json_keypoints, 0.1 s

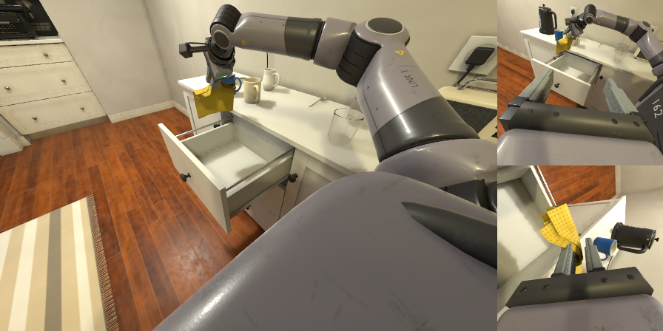R 663 -358 940, 73 -15 -67, 66 -12 74, 22. L 353 82 1024, 40 -89 -22, -91 -41 -3, 94. Camera 122 -55 1095, 57 -49 -66, -65 -76 0
{"right": {"points": [575.6, -339.9, 1020.8, 648.8, -355.7, 924.8, 676.5, -360.6, 955.8]}, "left": {"points": [304.8, 188.5, 1050.2, 301.3, 58.6, 1022.4, 405.3, 105.2, 1025.8]}}

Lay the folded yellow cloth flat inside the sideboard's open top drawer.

{"right": {"points": [610.0, -350.6, 1019.0, 690.9, -356.5, 930.0, 704.6, -356.9, 944.8]}, "left": {"points": [304.9, 188.4, 1050.1, 301.3, 58.6, 1022.3, 405.3, 105.0, 1025.7]}}
